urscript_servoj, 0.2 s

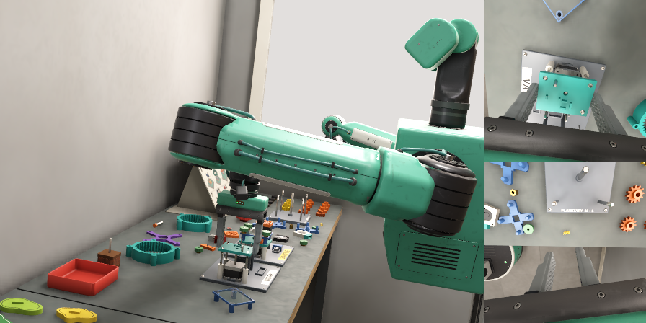R joints 117 107 -106 101 -95 101 -17, 346 -695 126, 0 1 -100, 19 -98 -1, 30. L joints 99 15 -103 109 95 -77 3, 467 -32 84, 0 0 -100, 100 0 0, 75. Torso joints 559. Base. Camera 156 1282 493, 23 -96 -15, -96 -25 10
servoj([2.0426, 1.8708, -1.8470, 1.7584, -1.6636, 1.7645, -0.2924]) # right
rq_move(184) # right
servoj([1.7278, 0.2553, -1.7933, 1.8942, 1.6520, -1.3509, 0.0476]) # left
rq_move(81) # left
set_torso([0.559])
set_base([0.000, 0.000, 0.0000])

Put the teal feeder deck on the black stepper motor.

servoj([1.7030, 0.2554, -1.8100, 1.8937, 1.6185, -1.3298, 0.0437]) # left
rq_move(92) # left
set_base([0.000, 0.000, 0.0005])
